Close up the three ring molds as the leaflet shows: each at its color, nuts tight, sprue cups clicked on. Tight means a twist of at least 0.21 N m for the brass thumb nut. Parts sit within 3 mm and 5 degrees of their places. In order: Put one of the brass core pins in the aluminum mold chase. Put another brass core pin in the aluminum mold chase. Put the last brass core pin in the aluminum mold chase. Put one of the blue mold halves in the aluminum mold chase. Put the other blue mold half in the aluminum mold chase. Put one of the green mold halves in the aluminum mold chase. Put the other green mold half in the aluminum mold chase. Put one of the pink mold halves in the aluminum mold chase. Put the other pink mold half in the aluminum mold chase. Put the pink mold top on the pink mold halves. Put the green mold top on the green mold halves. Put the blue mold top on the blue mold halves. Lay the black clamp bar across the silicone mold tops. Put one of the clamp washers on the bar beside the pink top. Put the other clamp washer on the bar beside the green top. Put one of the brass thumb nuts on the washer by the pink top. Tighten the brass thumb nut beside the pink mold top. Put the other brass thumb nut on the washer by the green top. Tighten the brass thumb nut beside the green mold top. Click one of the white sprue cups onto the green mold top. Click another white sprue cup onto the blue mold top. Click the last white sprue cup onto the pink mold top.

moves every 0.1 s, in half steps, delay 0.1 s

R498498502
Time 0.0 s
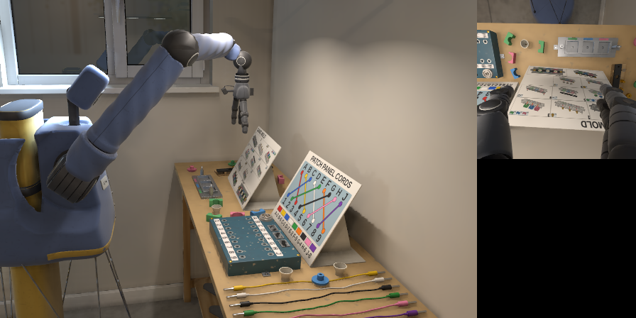C517 R501603718500600501484499599153t500408677i515590678m485590678e447522621

B501505505
B503516518
B505530535
B507543549
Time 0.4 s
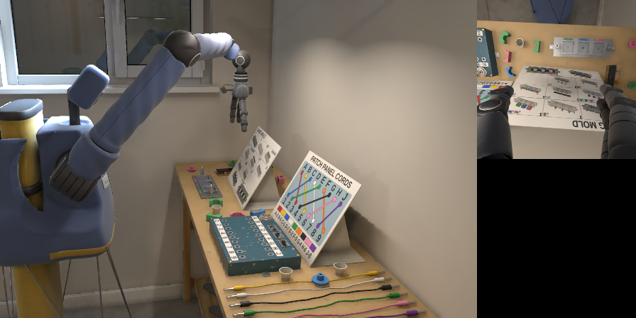C517 R500602724500600502481498598153t500408677i515590678m485590678e448522627

B509552558
B509555561
B508552559
B507545551
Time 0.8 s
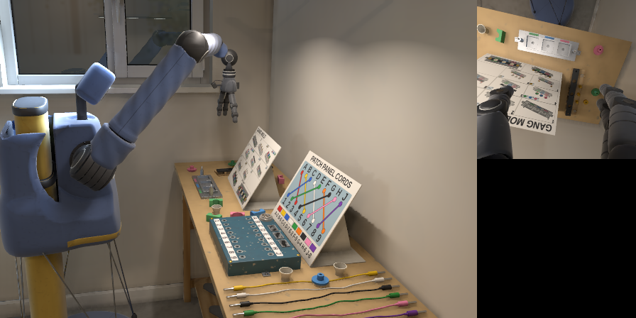C517 R486603780499600500464499593153t500408677i515590678m485590678e452522668

B506533537
B503517519
hold
hold
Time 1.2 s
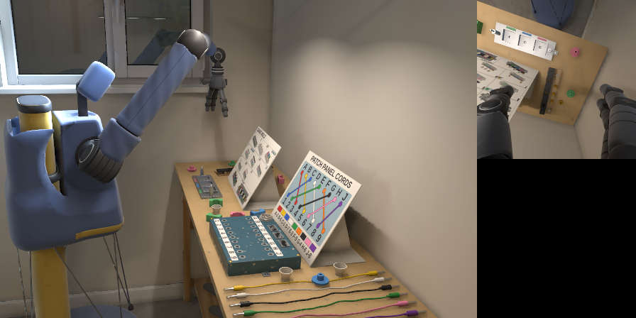C517 R474603805500600500455500590153t500408677i515590678m485590678e451522694

hold
hold
hold
hold
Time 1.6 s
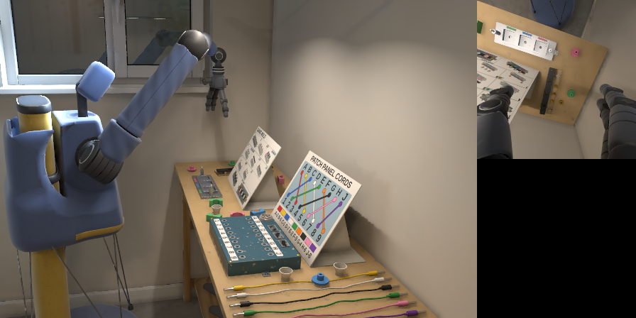C517 R475603804499600501455499590153t500408677i515590678m485590678e451522695

hold
hold
hold
hold
